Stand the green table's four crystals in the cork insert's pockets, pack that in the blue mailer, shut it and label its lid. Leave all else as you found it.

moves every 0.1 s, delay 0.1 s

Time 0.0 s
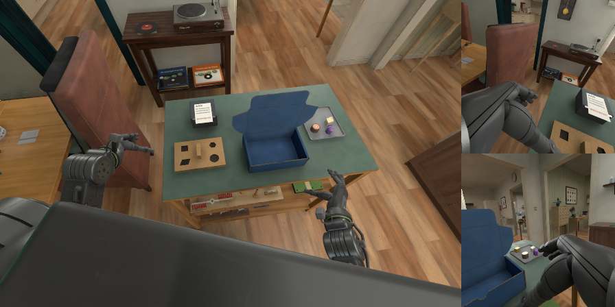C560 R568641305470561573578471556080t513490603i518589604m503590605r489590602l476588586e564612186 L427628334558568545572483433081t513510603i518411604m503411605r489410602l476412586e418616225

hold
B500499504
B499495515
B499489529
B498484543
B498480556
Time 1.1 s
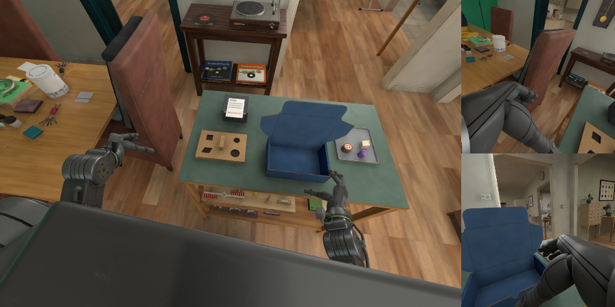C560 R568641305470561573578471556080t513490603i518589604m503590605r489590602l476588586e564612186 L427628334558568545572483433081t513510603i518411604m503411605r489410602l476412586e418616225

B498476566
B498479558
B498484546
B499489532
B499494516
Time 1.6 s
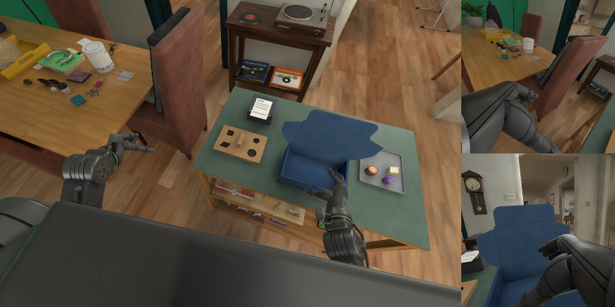C560 R568641306470561573578471556080t513490603i518589604m503590605r489590602l476588586e563612186 L427628334557568546572484433081t513510603i518411604m503411605r489410602l476412586e417616226

hold
hold
L499500500
hold
hold
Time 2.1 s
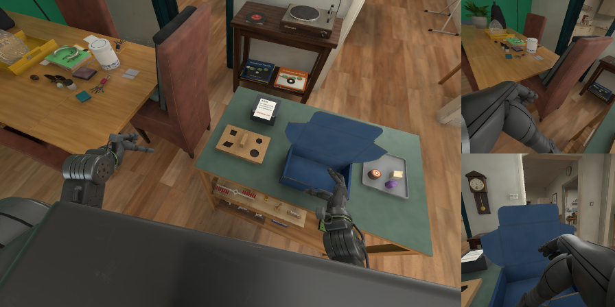C560 R568641305470561573578471556080t513490603i518589604m503590605r489590602l476588586e564612186 L427628334558568545572483433081t513510603i518411604m503411605r489410602l476412586e418616225

hold
Ri499500500m500493500r500498500
Ri497500500m500474495r500479500l501492504
Ri496500500m501455478r501454487l503466504
Ri496500500m502456461r502450465l506447486
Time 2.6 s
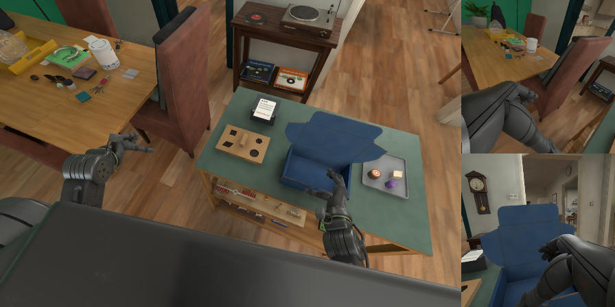C560 R568641305470561573578471556068t513490603i515589604m504553593r490555597l478566592e564612186 L427628334558568545572483433081t513510603i518411604m503411605r489410602l476412586e418616225

Rm501474463r502467454l505456465
Rm501491479r501489469l502478463
Rm500499493r501498486l500498478
Rm500500498r500500496l500501491
R503500500500501500500t500503501i500497501
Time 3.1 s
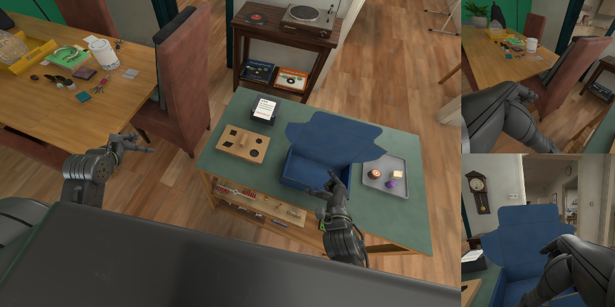C560 R568641305470561573578471556060t513489603i513588604m505537563r492534557l482533552e564612186 L427628334557568545572483433081t513510603i518411604m503411605r489410602l476412586e418616225

R512499500502504501500t500508501i500491501
R523498500503509502500t500511501i500488501
R536497500505515503500t500512501i500490500
R546497500507519503500t500511500
R552497501508521504500t500511500i500494499
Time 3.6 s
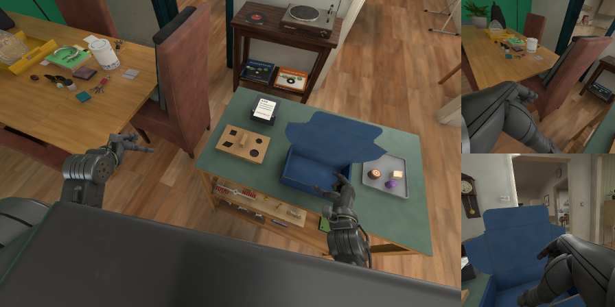C560 R578640306479557579585471544039t513503605i513574606m505537563r492534556l482533551e557614187 L427628334557568545572483433081t513510603i518411604m503411605r489410602l476412586e418616225

R556497501508523504500t500503500i500498500l500500499
R559496501507524505500t501516498i501482498m500500498r500500498l500500498e476514526
R561496501505524505500t500502500i500497500m501500500r500499500l501500500
R565495501503524506500t500502500i500499500
R567494502501524508500m500500501r500500501l500500501e512514532
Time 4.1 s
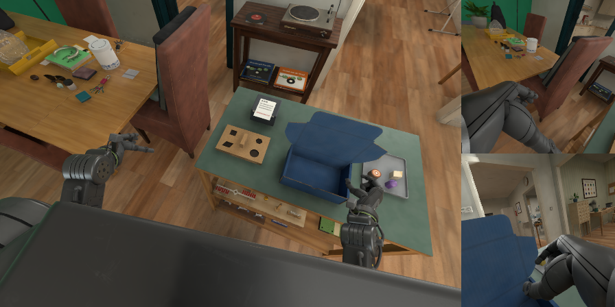C560 R602638307501549587596475513025t513513605i513565605m506537562r492533555l482533550e550619197 L427629334558568545572483433081t513510603i518411604m503411605r489410602l476412586e418616225

R569494503499523509500e534510527
R571493503496522510500e550505525
R572492503493520511500e558500526
R573491503491519512500e559497530
R571491503489518513500e556494534
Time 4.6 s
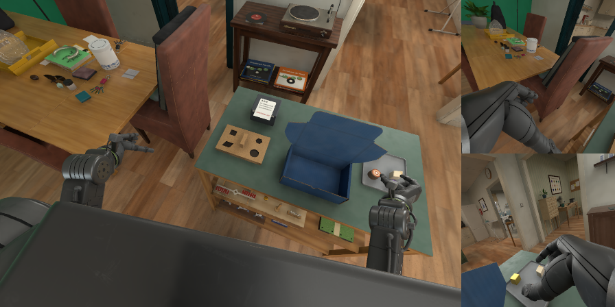C560 R631636308519555582598488485027t513512605i513567606m505537563r492534556l482533550e567621208 L427628334557568545572483433081t513510603i518411604m503411605r489410602l476412586e418616225

R566491503488516513500e552491537
R556492503490513511500e543490534
R544493502492510509500
R527495500495507505500
hold
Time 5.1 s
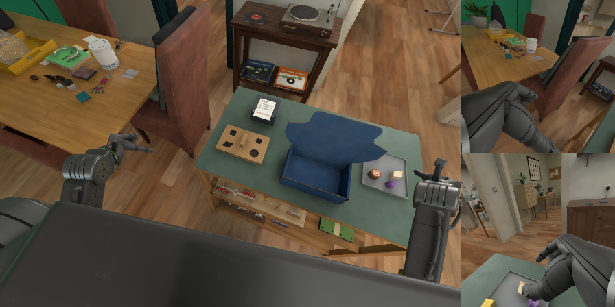C560 R653634308523568570595500469027t513512605i513567606m505537563r492534556l482533550e583618219 L427628334557568545572483433081t513510603i518411604m503411605r489410602l476412586e417616225

R504498499
hold
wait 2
R499502499 L500502499
R499508499e501508499 L500508499e500508500
R499517499e501517499 L500517499e500517500
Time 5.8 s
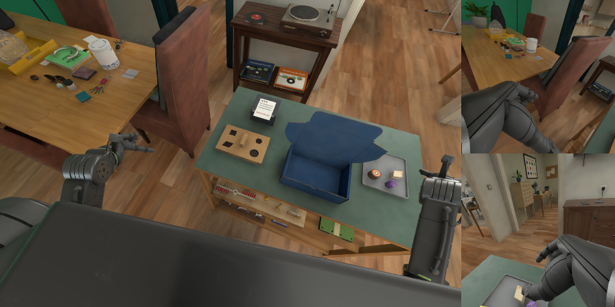C560 R654634308524568569595500468027t513512605i513567606m505537563r492534556l482533550e584618221 L427629334557568545572483433081t513510603i518411604m503411605r489410602l476412586e418616225

R500526499e501525500 L499526499e500525500
R500532500e499529500 L499533500e502528499
R500531500e499529501 L499532500e502529499
R499530500e499529500 L500531499e501528499
R499527499e500528500 L500528499e500528500
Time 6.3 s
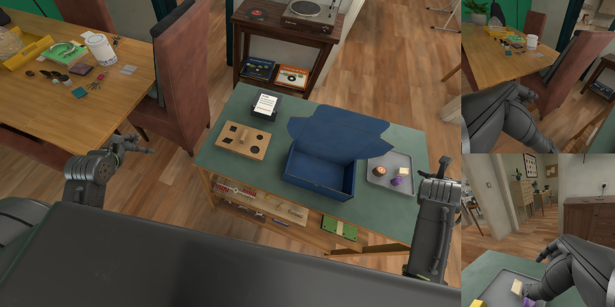C560 R654636308524568569595500468027t513512605i513567606m505537563r492534556l482533550e584618221 L427630334557568545572483433081t513510603i518411604m503411605r489410602l476412586e418616224

R499527499e500528500 L500527499e500528500
R500527499e500528500 L499527499e500528500
R500524499e501527500 L499524499e499528501
R500516499e502523500 L499517499e498523502
hold
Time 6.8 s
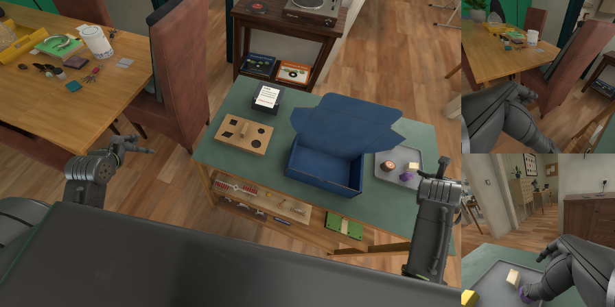C560 R654635308524568569595500468027t513512605i513567606m505537563r492534556l482533550e584618220 L427629333557568545572483433081t513510603i518411604m503411605r489410602l476412586e418616224

hold
hold
hold
R500501499504499499500
R500502498509498498500 L500500500
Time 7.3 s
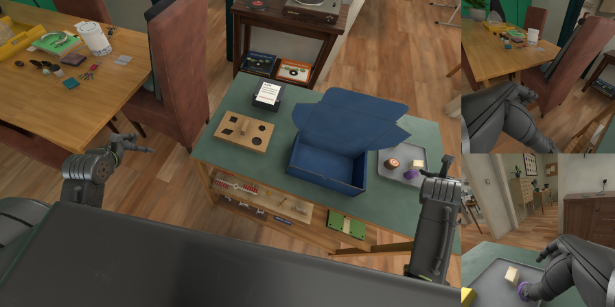C560 R654634308524568570595500468027t513512605i513567606m505537563r492534556l482533550e584618220 L427628333557568545572483433081t513510603i518411604m503411605r489410602l476412586e418616225

R500503496515497496500
R500503495519496495500
R501503494522495494500
R501503493523494494500
R501503492521493494500
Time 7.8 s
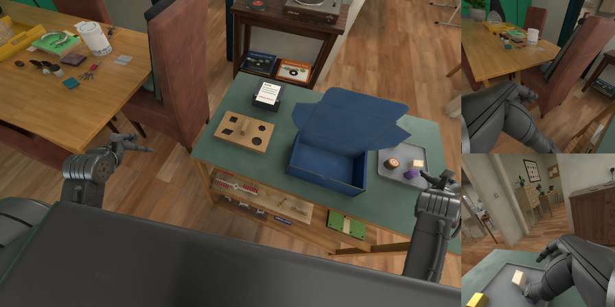C560 R654634308523547585596501474027t513512605i513567606m505537563r492534556l482533550e578620215 L427628334557568545572483433081t513510603i518411604m503411605r489410602l476412586e418616225

R502503491516491495500
R503501492504490497500 L500500499
R503499494491491500500e535478474
R502499496482493502500e545471476
R501500498477494503500e548468482
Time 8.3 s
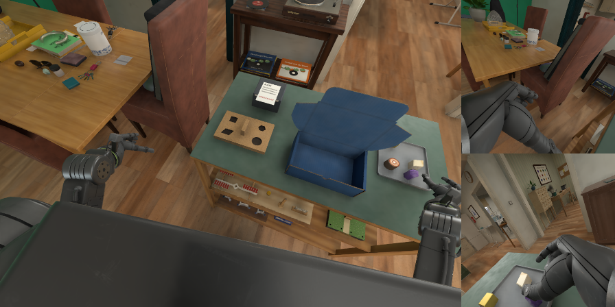C560 R655635305514543589599499485027t513512605i513567606m505537563r492534556l482533550e584615208 L427628334557568545572483433081t513510603i518411604m503411605r489410602l476412586e418616225

R501501500476494503500
R501504503477495503500
R501510508482496503500
R501514511488497502500
R501513510
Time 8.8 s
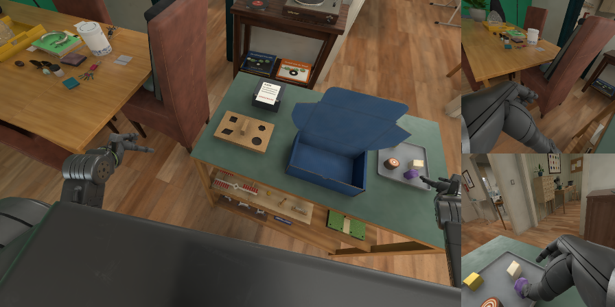C560 R655638307506566575600500492027t513512605i513567606m505537563r492534556l482533550e598606207 L427628334557568545572483433081t513510603i518411604m503411605r489410602l476412586e418616225

hold
R500502502499500500500
hold
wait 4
R499499499
hold
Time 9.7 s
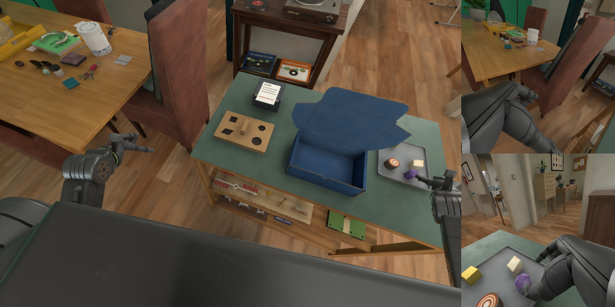C560 R655640308506568573600500492027t513512605i513567606m505537563r492534556l482533550e598606209 L427628334557568545572483433081t513510603i518411604m503411605r489410602l476412586e418616225

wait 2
R500507505
R500515510
R500521514
R500523516
R501521516
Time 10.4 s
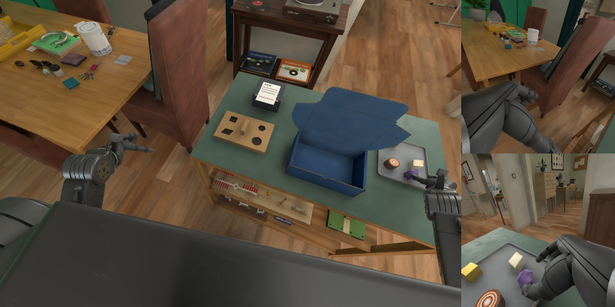C560 R656646312506568573600500492027t513512605i513567606m505537563r492534556l482533550e597609214 L427628334557568545572483433081t513510603i518411604m503411605r489410602l476412586e418616225

R500518514e497506520
R500512510e499503513
hold
hold
hold
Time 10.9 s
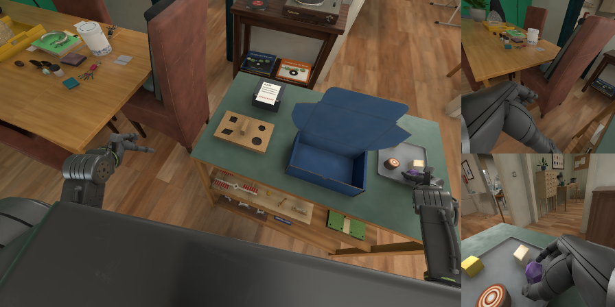C560 R656651316506568573600500492027t513512605i513567606m505537563r492534556l482533550e596610219 L427628334557568545572483433081t513510603i518411604m503411605r489410602l476412586e418616225

hold
Rt500506500i500495500
hold
Rt500506500i500495500
Rt500505500i500494500
Rt500505500i500494500
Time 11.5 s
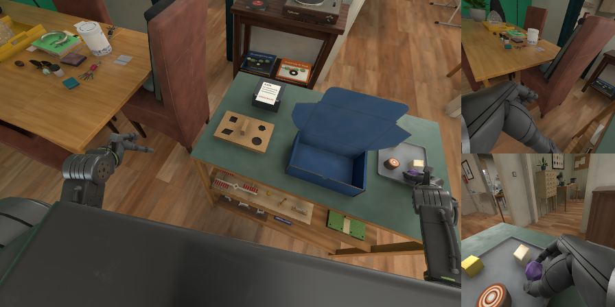C560 R656651316506568573600500492016t513519605i513560606m505537563r492534556l482533550e596610219 L427628334557568545572483433081t513510603i518411604m503411605r489410602l476412586e418616225

Rt500505500i500494500
Rt500505500
Rt500507498i501492498m500500499r500500499l501500499
Rt501515495i502484495m500500497r500500497l501500498
Rt502521493i503478492
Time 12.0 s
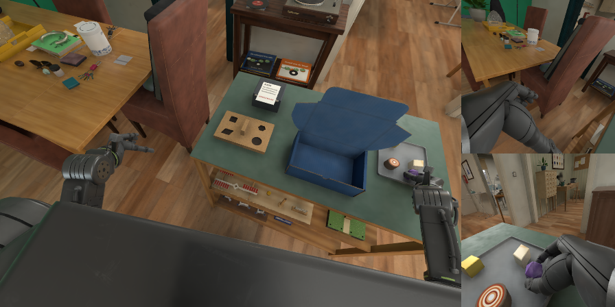C560 R656651316506568573600500492012t513522605i513557606m505537561r492534555l482533550e596610219 L427628334557568545572483433081t513510603i518411604m503411605r489410602l476412586e418616225

R500492499m500500497l501500498
R500479499t502521493i503479492m500500497r500500498l500500498
R493465498501500500500r500500498
R479454496504499500500m500500497r500500498l500500498
R461455494508498500500e489501473
